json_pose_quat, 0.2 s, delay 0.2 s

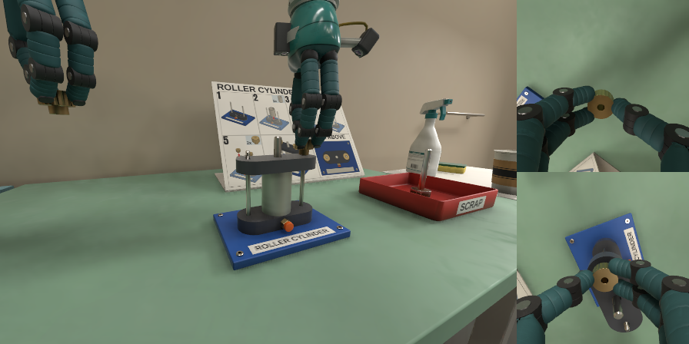R 461 -57 131, 1 0 -100, -99 -12 -1, 14, tips 0 -16 145, 12 13 145, -12 16 146. L 385 207 180, -1 1 -100, 45 89 0, 14, tips 0 16 145, 12 -15 146, -12 -15 146. Base. Head 1 13. Camera 193 2 140, 97 2 -22, 2 -100 0
{"right": {"position": [0.461, -0.057, 0.131], "rotation": [0.003, -0.750, 0.662, -0.003], "gripper": 0.014, "thumb": [0.000, -0.016, 0.145], "index": [0.012, 0.013, 0.145], "middle": [-0.012, 0.016, 0.146]}, "left": {"position": [0.385, 0.207, 0.180], "rotation": [0.005, -0.230, -0.973, -0.002], "gripper": 0.014, "thumb": [0.000, 0.016, 0.145], "index": [0.012, -0.015, 0.146], "middle": [-0.012, -0.015, 0.146]}, "base": [0.000, 0.000, 0.000], "head": [0.024, 0.223]}

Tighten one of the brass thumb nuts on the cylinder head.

{"right": {"position": [0.461, -0.057, 0.132], "rotation": [0.005, -0.361, 0.933, -0.002], "gripper": 0.000, "thumb": [0.000, 0.002, 0.136], "index": [0.012, 0.004, 0.142], "middle": [-0.012, 0.003, 0.141]}, "left": {"gripper": 0.000, "thumb": [0.000, -0.003, 0.136], "index": [0.012, -0.003, 0.142], "middle": [-0.012, 0.003, 0.138]}}
